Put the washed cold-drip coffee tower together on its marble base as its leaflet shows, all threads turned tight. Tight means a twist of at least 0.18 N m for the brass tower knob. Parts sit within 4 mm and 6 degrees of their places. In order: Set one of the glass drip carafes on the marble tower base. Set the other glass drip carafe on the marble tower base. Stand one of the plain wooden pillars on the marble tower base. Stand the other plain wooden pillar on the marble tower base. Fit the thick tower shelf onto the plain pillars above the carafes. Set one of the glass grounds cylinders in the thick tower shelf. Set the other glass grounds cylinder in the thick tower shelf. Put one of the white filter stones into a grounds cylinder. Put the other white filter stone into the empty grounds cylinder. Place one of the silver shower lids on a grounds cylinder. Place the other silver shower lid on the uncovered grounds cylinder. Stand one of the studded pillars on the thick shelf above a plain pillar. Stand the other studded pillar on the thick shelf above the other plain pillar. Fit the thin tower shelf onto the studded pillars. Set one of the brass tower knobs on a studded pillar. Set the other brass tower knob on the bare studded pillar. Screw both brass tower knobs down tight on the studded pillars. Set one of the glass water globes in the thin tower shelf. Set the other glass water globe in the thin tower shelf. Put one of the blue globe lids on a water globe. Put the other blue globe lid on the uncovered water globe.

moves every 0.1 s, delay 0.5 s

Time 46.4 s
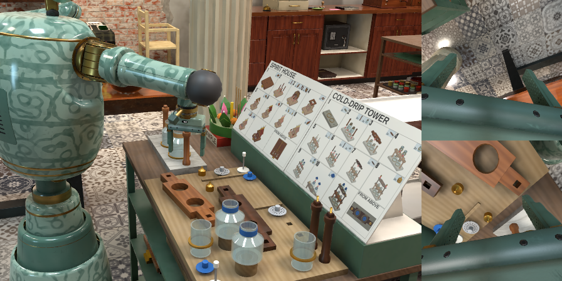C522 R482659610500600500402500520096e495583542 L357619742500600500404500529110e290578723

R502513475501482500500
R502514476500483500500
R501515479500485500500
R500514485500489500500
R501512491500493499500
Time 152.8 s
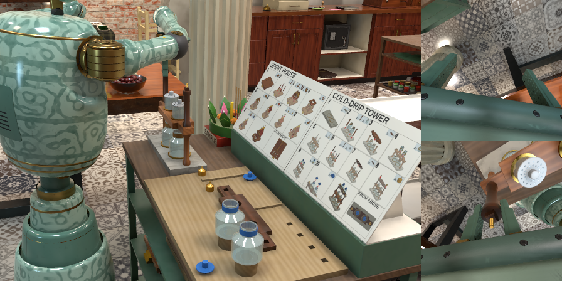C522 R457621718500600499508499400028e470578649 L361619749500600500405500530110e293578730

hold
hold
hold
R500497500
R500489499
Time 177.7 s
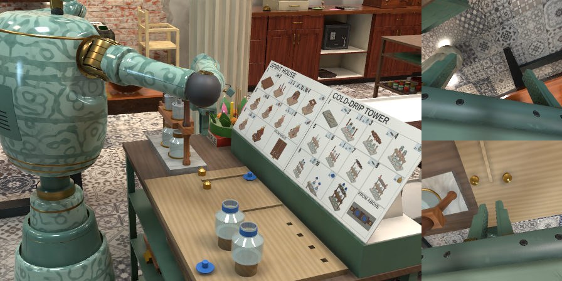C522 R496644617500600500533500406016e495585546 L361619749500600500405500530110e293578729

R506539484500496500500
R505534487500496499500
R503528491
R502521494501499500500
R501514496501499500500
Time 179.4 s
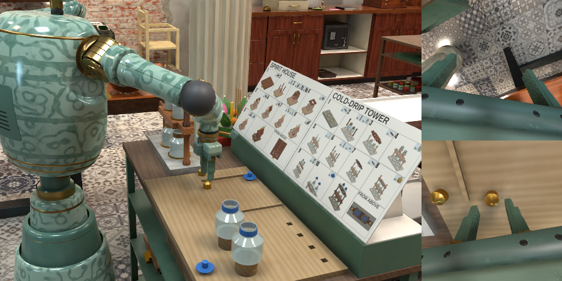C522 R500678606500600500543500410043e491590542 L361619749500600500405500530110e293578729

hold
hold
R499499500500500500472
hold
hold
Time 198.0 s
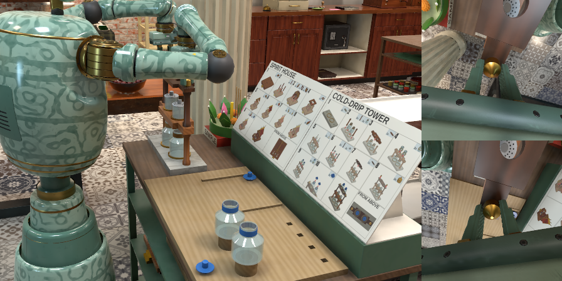C522 R481611650500600500570500571026e505579587 L454610720500600500407500462026e383562727

R500501500501552501500 L500500499500552500500e503518499
R499501500500552500500 L499500499500552500500
R499500499500551500500 L499500500500551500500
R499501500500551500500 L500500500500551500500e505517496
R500501500500551501500 L500500500500552500500e503512497
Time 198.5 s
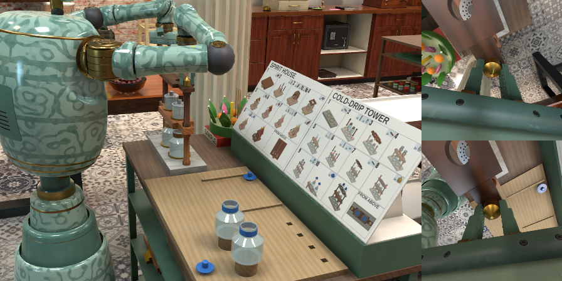C522 R481611650500600500599500487026e505572585 L454610720500600500414500551026e384569727

R500501499500551501500 L500500500500551500500
R499501499500551500500 L499500500500551500500e499503500
R499501500500551500500 L499500500500551500500e500500500
R500501500500551500500 L499500501500550499500e499500501
R500501499500552500500 L500500501500552499500e499499501
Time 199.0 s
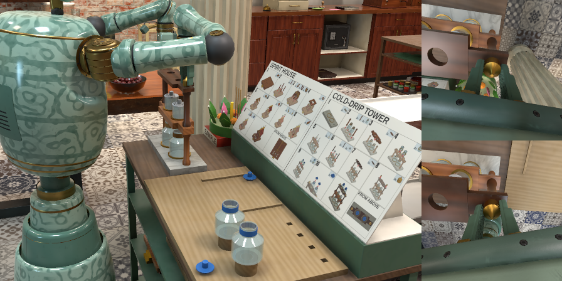C522 R481611651500600500544500410026e504564583 L454610720500600500495500600026e386577726

R500501499500551500500 L500500500500552500500e500499500
R500501499500550500500 L499500501501551500500e501500500
R500501500500551500500 L499500501501551500500e498499501
R500501500500552500500 L499500501500552500500e499500500
R500501499500551500500 L500500501500551499500e500501500
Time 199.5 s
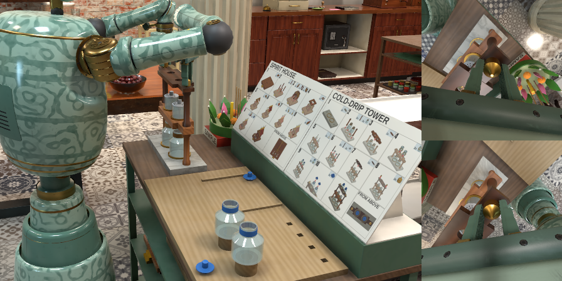C522 R481611650500600500450500413026e502557582 L454610720500600500580500561026e386578726

R500501499500551500500 L500500501501551499500e499499501
R500501499500552500500 L500500500501551499500e499500501
R500501500500552500500 L500500501500552500500e499501500
R500501500500551500500 L500500501500551500500e500501500
R500501499500552500500 L500500500500552499500e498501501
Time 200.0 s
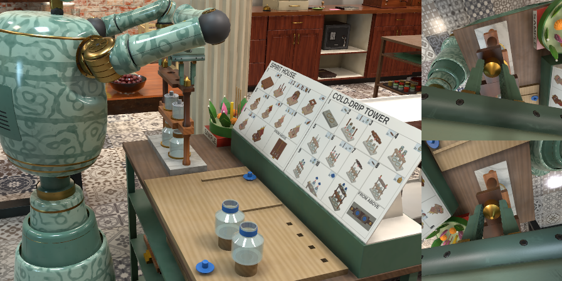C522 R481611651500600500402500482026e501551581 L454610720500600500598500478026e387578726

R500501499500551500500e495489501 L500500500500552499500e498501501
R500501499500551500500e497494502 L500500500500552500500e500502500
R500501499500540500500 L500500500500540500500e500501500
R500501499500520500500 L500500500500519500500
L500500500500505500500
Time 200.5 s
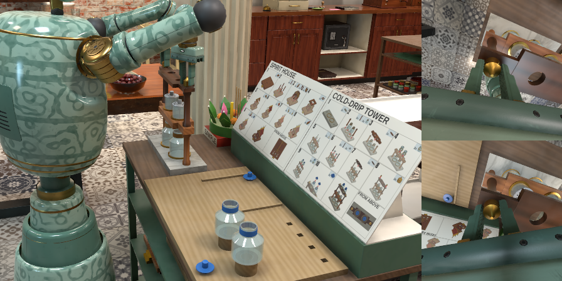C522 R481611651500600500437500578026e497541581 L454610720500600500528500404026e386578726

hold
hold
R500501500500477500511 L500500500500477500511
R499501500500455500500 L500500500500455500500
R500501500500446500500 L500500499500447500500
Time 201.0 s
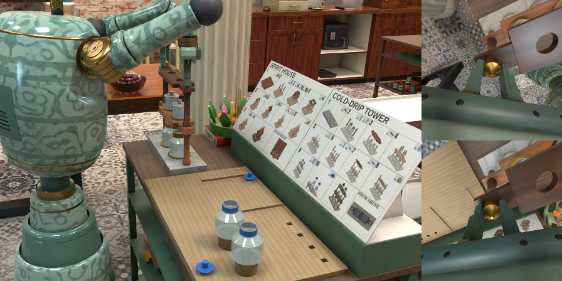C522 R481611650500600500488500599026e495539582 L454610720500600500472500404026e387578726

R500500500500445500500 L500499499500446500500
R499499500500447500500 L499499500500446500500
R499499500500448499500 L499499500500447500500
R500500500500447499500 L499499499500447500500
R500500500500447500500 L500499499500447500500
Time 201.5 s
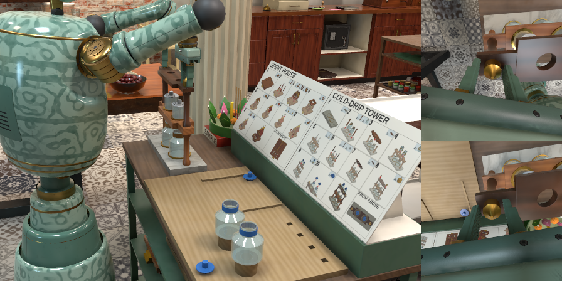C522 R481611651500600500440499580037e498544581 L454611720500600500525500403037e385574727

R499499500500447500500 L500500499500447500500
R499499499500447500500 L500500499500447500500
R499500499500447500500 L499499500500447500500
R500500500500447500500 L499499500500447500500
R500500500500447499500 L500499499500446500500
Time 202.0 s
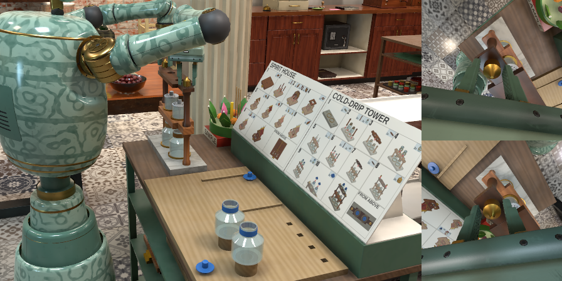C522 R481611651500600500400500502037e500551581 L454610720500600500592500461037e384566727

R499500500500447499500 L500499499500446500500
R499500500500447500500 L499499499499447500500
R499499500500447500500 L499500500499447500500e500482493
R500499500500448500500 L500500500500447500500
R499500499500447500500 L500499500500446500500
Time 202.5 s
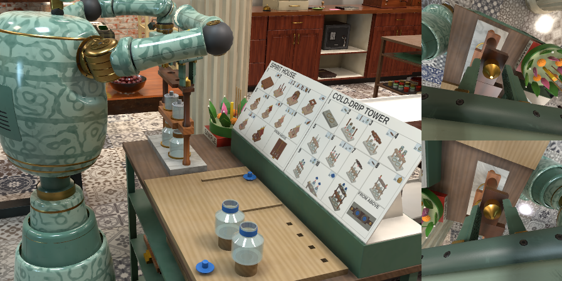C522 R481611650499600500445500417037e503559582 L454611720500600501582500557037e383558726

R499500499500447500500 L500499499500446500500e501493496
R499500500500447499500 L499499500500447500500e500498499
R500500501500448499500 L499500500500447500500e500500500
R500499500500448500500 L499500500500447500500e501502501
R500499499500447500500 L500499499500447500500e500502501
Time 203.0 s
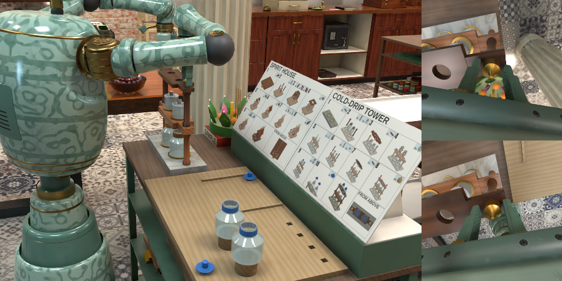C522 R481611650500600500540500408037e504566583 L454611720500600500495500600037e383549723

R499500499500455500482 L500499500500454500482e499502501
R499500500500492500500 L499499500500491500500
R499500500500530500500 L499500500500530500500
R500500500500549500500 L500500500500548500500
R500500500500552500500 L500500500500552500492
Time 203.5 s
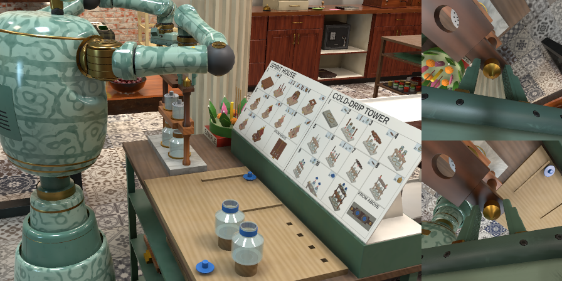C522 R481611650500600500600500495037e505575586 L454610720500600500408500540037e383547722

R500500500500552500492 L499500500500552500500
R499500500501552500500 L499500500500552500500
R499500499501551500500 L499500500500551500500
R500500499500551500500 L500500499500551500500
R500500500500552501500 L500500500500552500500
